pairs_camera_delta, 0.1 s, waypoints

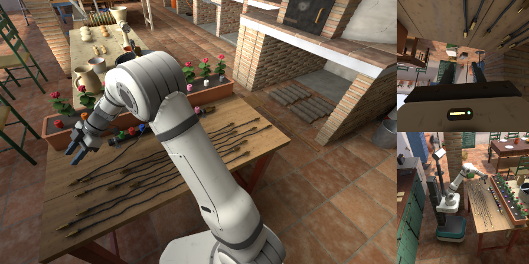R -447 88 632, -65 75 13, 66 64 -39, 42. Base. Camera 1446, 0 -70 -71

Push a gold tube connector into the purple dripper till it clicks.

position x=-25 y=+49 z=+29 rotation rx=-9.5 ry=+3.4 rz=-0.6 | base forward=+0 left=+0 turn_left=+0.0
